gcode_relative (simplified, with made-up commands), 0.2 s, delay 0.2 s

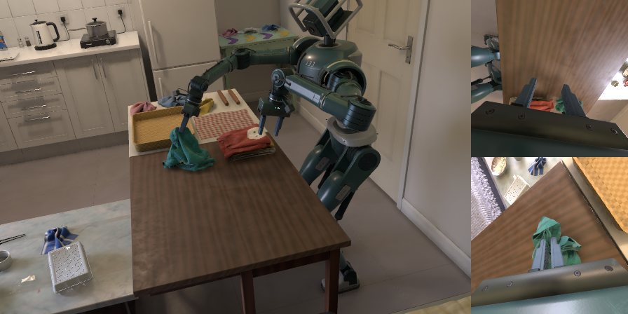R 665 -29 929, 48 15 -86, -17 -95 -26, 7. L 343 282 1013, 27 -6 -96, 96 11 27, 50. Base. Camera 579 1619 1656, -7 -88 -48, -99 13 -9

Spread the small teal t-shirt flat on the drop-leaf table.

T1 G91 G1 X-2.2 Y4.7 Z11.3 A1.2 B-0.9 C-2.3 S6.3
